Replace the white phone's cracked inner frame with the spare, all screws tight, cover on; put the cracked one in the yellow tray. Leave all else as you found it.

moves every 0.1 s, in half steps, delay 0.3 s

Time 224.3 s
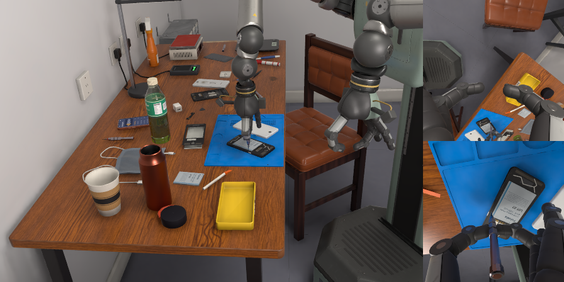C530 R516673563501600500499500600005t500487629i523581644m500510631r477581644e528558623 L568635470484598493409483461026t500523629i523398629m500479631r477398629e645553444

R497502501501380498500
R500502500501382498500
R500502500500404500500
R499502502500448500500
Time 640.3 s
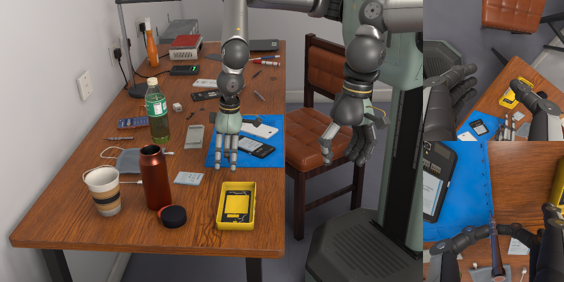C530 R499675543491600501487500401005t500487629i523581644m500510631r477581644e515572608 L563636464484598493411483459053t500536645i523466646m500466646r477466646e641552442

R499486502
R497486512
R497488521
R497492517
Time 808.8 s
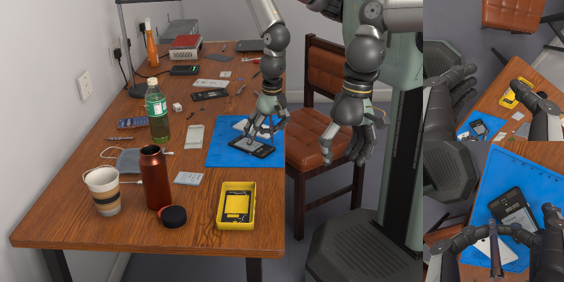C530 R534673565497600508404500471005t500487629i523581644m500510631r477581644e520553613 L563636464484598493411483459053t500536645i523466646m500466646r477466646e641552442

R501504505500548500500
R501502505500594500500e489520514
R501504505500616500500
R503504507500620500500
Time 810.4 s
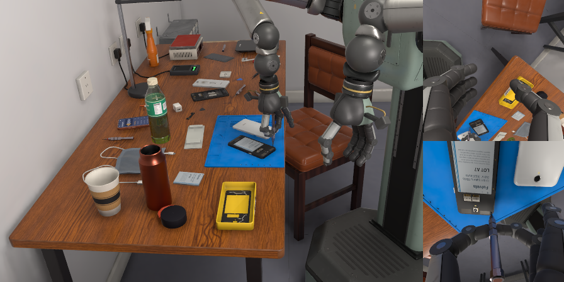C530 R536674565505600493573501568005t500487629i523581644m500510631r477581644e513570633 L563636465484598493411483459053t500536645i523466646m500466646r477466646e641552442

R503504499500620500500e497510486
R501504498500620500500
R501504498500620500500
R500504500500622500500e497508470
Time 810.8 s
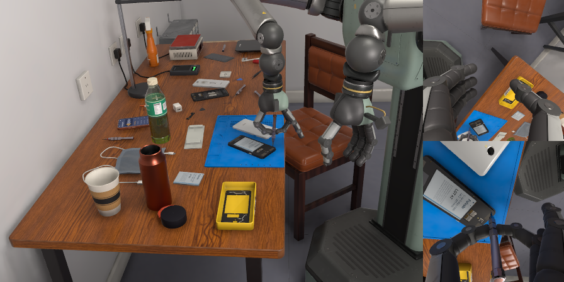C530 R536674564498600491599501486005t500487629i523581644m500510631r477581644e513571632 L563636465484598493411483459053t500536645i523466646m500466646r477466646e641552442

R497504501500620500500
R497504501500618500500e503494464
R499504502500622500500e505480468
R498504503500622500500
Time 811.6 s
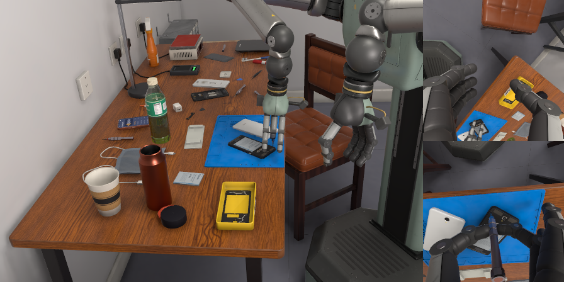C530 R535674564492600504455500411005t500487629i523581644m500510631r477581644e513570620 L563636464484598493411483458053t500536645i523466646m500466646r477466646e641552442

hold
hold
R501494503
R501486503500494500500
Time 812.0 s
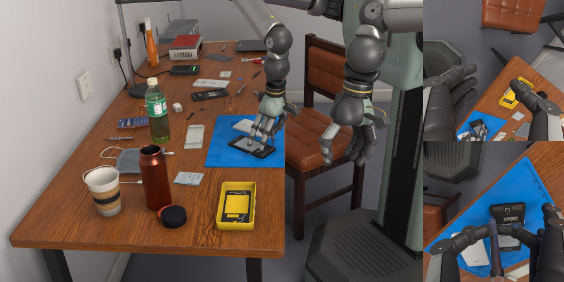C530 R534674564493600506430500429005t500487629i523581644m500510631r477581644e514568619 L563636464484598493411483459053t500536645i523466646m500466646r477466646e641552442

R500488500500454500500
R502494501500410500500e503484507
R503498502500390500500
R506498501498386499500e503490514
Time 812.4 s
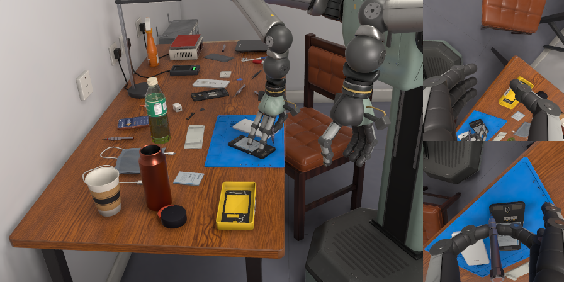C530 R534673564493600506434500425005t500487629i523581644m500510631r477581644e514567619 L563636464484598493411483459053t500536645i523466646m500466646r477466646e641552442

R505500503498386499500
R505498503500386500500e500494523
R505498503500388500500
R505498503500386500500e502494524
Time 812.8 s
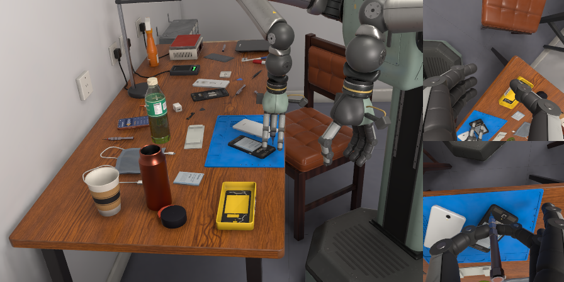C530 R535672564491600499510500400005t500487629i523581644m500510631r477581644e515564623 L563635464484598493411483459053t500536645i523466646m500466646r477466646e641552442

R501500505500386500500
R501498505500386500500e503492523
R501498505498386499500
R501498505498386499500e505494512
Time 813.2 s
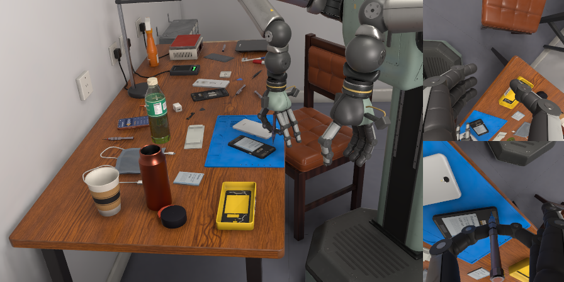C530 R536672564494600493581501442005t500487629i523581644m500510631r477581644e515563628 L563636465484598493411483458053t500536645i523466646m500466646r477466646e641552442

R501500505500386500500
R500498504500386500500
R500500504500386500500e504486489
R498500503500386500500
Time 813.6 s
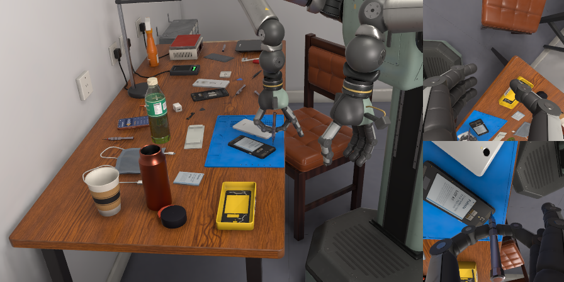C530 R536672565503600491594500533005t500487629i523581644m500510631r477581644e516561631 L563635465484598493411483459053t500536645i523466646m500466646r477466646e641552442

R498498503500386500500
R498498503500386500500e500498481
R496498502500386500500
R499498502498392499500
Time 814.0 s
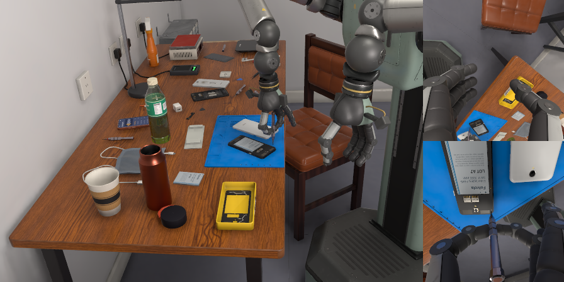C530 R536672566508600497537500593005t500487629i523581644m500510631r477581644e517558628 L563636465484598493411483459053t500536645i523466646m500466646r477466646e641552442

R499498502498432499500
hold
hold
hold
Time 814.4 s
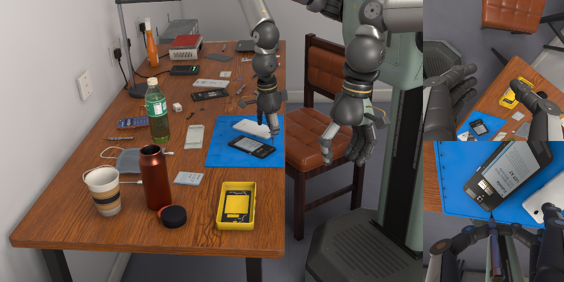C530 R535672566509600503467500595005t500487629i523581644m500510631r477581644e517557624 L563636464484598493411483459053t500536645i523466646m500466646r477466646e641552442

R501510503499500502500
R501518503
hold
R502504501500506500500
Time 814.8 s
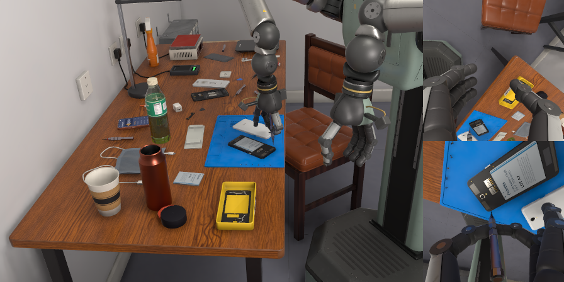C530 R535673566508600503466500594005t500487629i523581644m500510631r477581644e517557623 L563636465484598493411483459053t500536645i523466646m500466646r477466646e641552442

R503504502500544500500
R505504503500582500500
R505504503500602500500
R506504501500606500500e494520522
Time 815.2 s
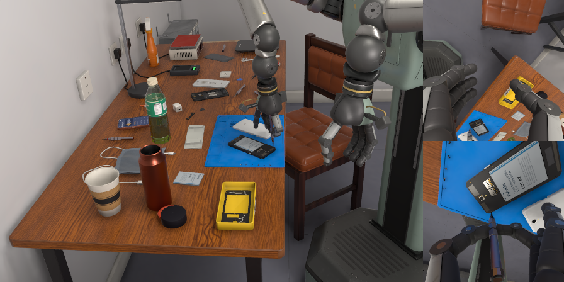C530 R535674566508600502471500596005t500487629i523581644m500510631r477581644e516559624 L563636465484598493411483459053t500536645i523466646m500466646r477466646e641552442

R504504500500606500500
R504504500500606500500
R504504500500606500500e495518513
R504504498500606500500
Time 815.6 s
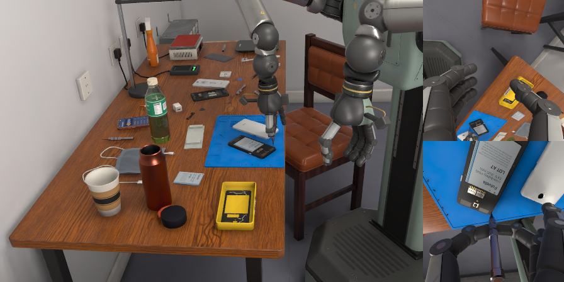C530 R536674566507600495552501586005t500487629i523581644m500510631r477581644e515563630 L563636465484598493411483459053t500536645i523466646m500466646r477466646e641552442

R504504498500606500500
R503504499500598500500e496510495
R503504499500564500500
R502504501
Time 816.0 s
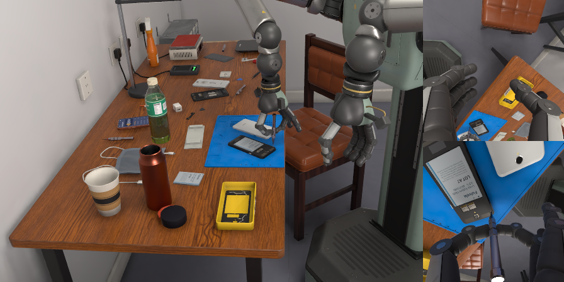C530 R536674565501600491597501524005t500487629i523581644m500510631r477581644e514566632 L563636465484598493411483458053t500536645i523466646m500466646r477466646e641552442

hold
hold
hold
R501494503
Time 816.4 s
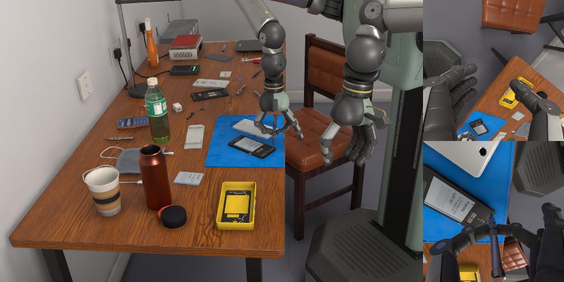C530 R536674565499600491600501497005t500487629i523581644m500510631r477581644e514566631 L563636464484598493411483459053t500536645i523466646m500466646r477466646e641552442

R499486502
R500488500
hold
hold
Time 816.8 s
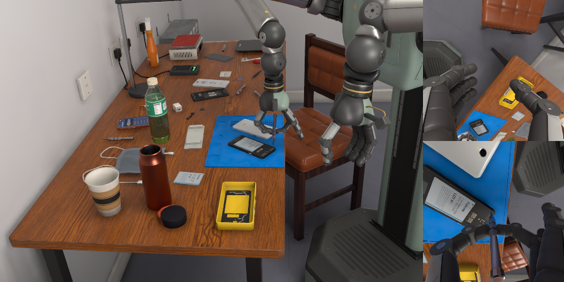C530 R536673565499600491600501497005t500487629i523581644m500510631r477581644e514566632 L563636464484598493411483459053t500536645i523466646m500466646r477466646e641552442

hold
R501508503
R501516503
R502512501
R502504501500508500500
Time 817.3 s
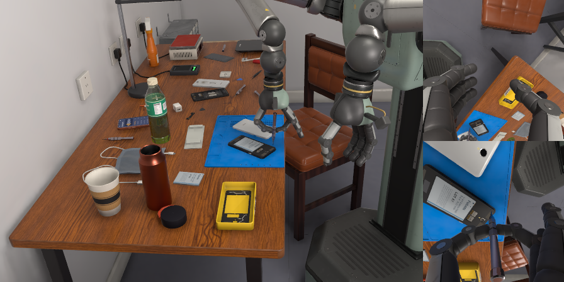C530 R536673565499600491600501497005t500487629i523581644m500510631r477581644e514566632 L563635465484598493411483459053t500536645i523466646m500466646r477466646e641552442

R500504500500550500500
R500504500500594500500e497506486
R499504497500614500500
R498504499500618500500
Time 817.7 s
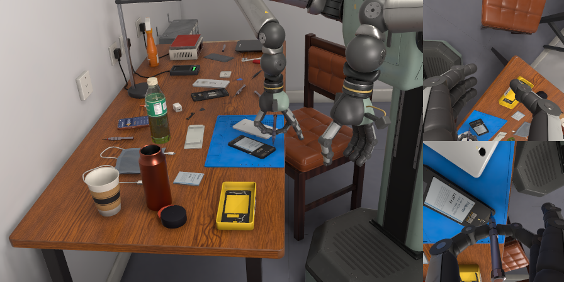C530 R536674564498600491599501490005t500487629i523581644m500510631r477581644e514567631 L563635465484598493411483459053t500536645i523466646m500466646r477466646e641552442

R498504499500622500500e498510468
R497504501500622500500
R497504501499618502500
R496504502499618502500e499512478
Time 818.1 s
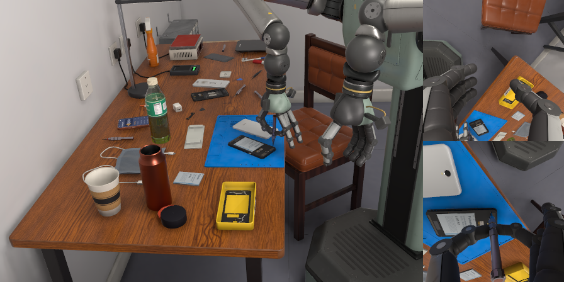C530 R535674564493600495559500419005t500487629i523581644m500510631r477581644e513568625 L563636464484598493411483458053t500536645i523466646m500466646r477466646e641552442

R497504505500620500500
R497504505500612500500e504492481
R498504503500570500500
R501504503500526500500e503490490
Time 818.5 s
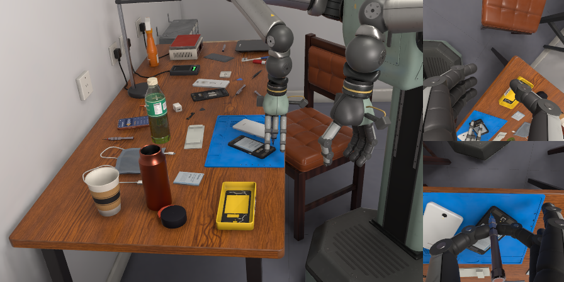C530 R535674564491600502475500403005t500487629i523581644m500510631r477581644e513570621 L563636465484598493411483459053t500536645i523466646m500466646r477466646e641552442

R501504503500506500500
hold
R501502503
R501494503
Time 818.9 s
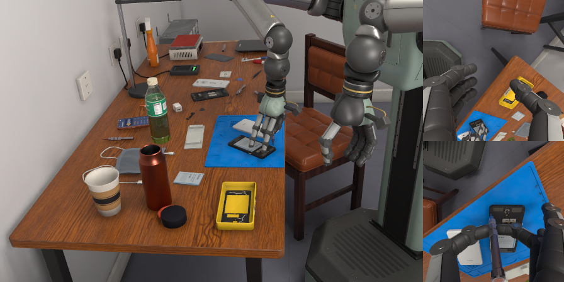C530 R534674564493600506437500422005t500487629i523581644m500510631r477581644e514567619 L563635464484598493411483459053t500536645i523466646m500466646r477466646e641552442

R501486503
hold
R501494503
hold
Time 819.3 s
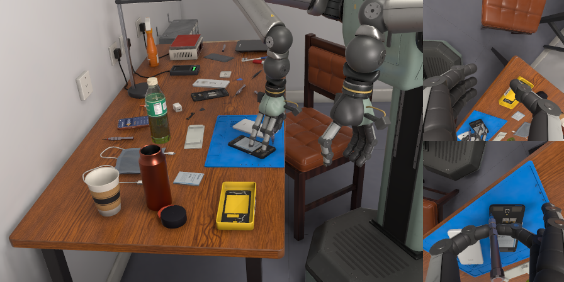C530 R534673564493600506437500422005t500487629i523581644m500510631r477581644e514567619 L563636464484598493411483458053t500536645i523466646m500466646r477466646e641552442

hold
hold
R502498501501492503500
R503498499501454503500
R504498500500414500500
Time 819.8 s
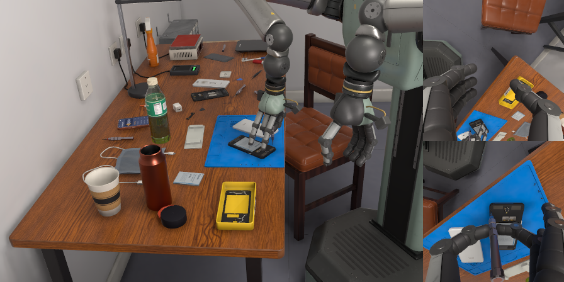C530 R534672564493600506437500422005t500487629i523581644m500510631r477581644e514566620 L563636464484598493411483459053t500536645i523466646m500466646r477466646e641552442

R506498501501394498500e501490514
R503498502500390500500
R503500502498390499500e502490524
R505500503498388499500
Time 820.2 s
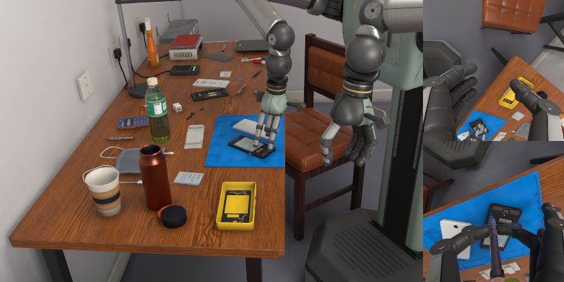C530 R535672564490600502476500403005t500487629i523581644m500510631r477581644e515565620 L563636464484598493411483458053t500536645i523466646m500466646r477466646e641552442

R504498505500390500500
R504498505500390500500e501496526
R504498505500390500500
R504498505500398500500
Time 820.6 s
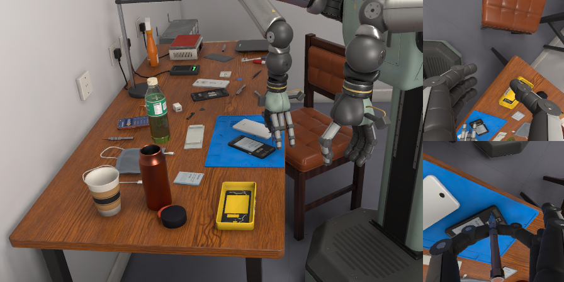C530 R535672564492600495556500417005t500487629i523581644m500510631r477581644e515563626 L563636464484598493411483459053t500536645i523466646m500466646r477466646e641552442

R502500504500436500500e502498513
R501500503500476500500
hold
hold
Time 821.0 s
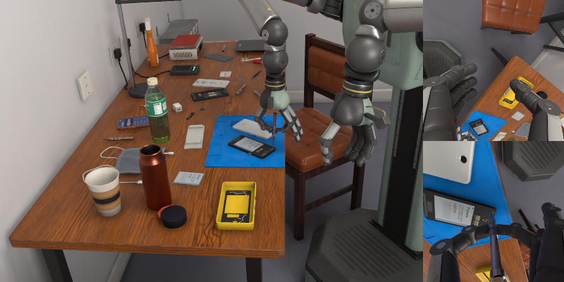C530 R536672564497600491598500478005t500487629i523581644m500510631r477581644e515562630 L563636465484598493411483458053t500536645i523466646m500466646r477466646e641552442

R502508501
R501516503
R501512503
R502502501500506500500
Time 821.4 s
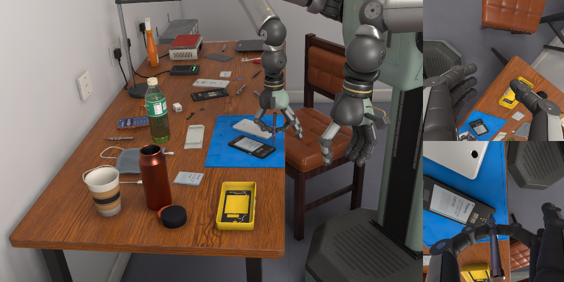C530 R536673564498600491598501482005t500487629i523581644m500510631r477581644e515563630 L563635465484598493411483459053t500536645i523466646m500466646r477466646e641552442

R500502500500544500500
R498502499500586500500e497506482
R498502499500604500500
R498502499500608500500e498506471
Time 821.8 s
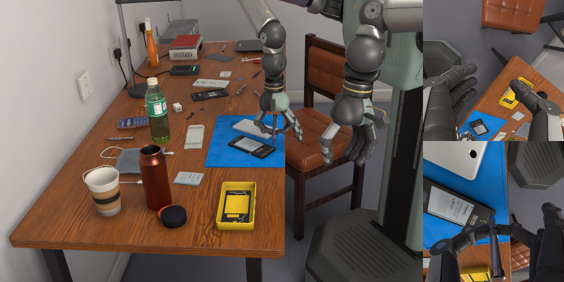C530 R536674564497600491597500477005t500487629i523581644m500510631r477581644e515564629 L563635465484598493411483459053t500536645i523466646m500466646r477466646e641552442

R498502499500610500500
R497502501499610502500
R497502501499608502500e499510474
R496502502500610500500
